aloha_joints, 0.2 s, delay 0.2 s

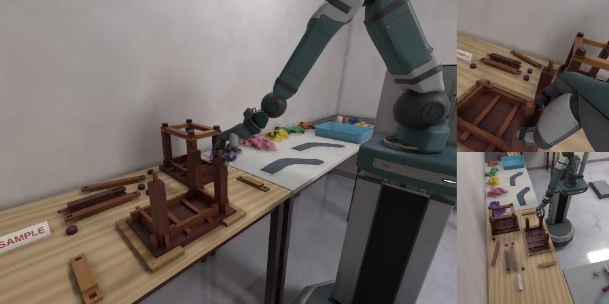R joints 55 25 127 -16 46, 395 -416 1007, 50 4 -87, 0 -100 -4, 16, tips 15 26 124, 15 68 125, 6 45 62. Torso joints 701. Base. Camera 834 73 1267, -66 -68 -33, -72 69 0
[0.958, 0.429, 2.210, -0.271, 0.797, 0.16, 0.015, 0.026, 0.124, 0.015, 0.068, 0.125, 0.006, 0.045, 0.062, 0.701, 0.000, 0.000, 0.000]

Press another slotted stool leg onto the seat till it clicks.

[0.959, 0.437, 2.209, -0.276, 0.796, 0.18, 0.015, 0.024, 0.124, 0.015, 0.070, 0.125, 0.006, 0.045, 0.063, 0.701, 0.000, 0.000, 0.000]
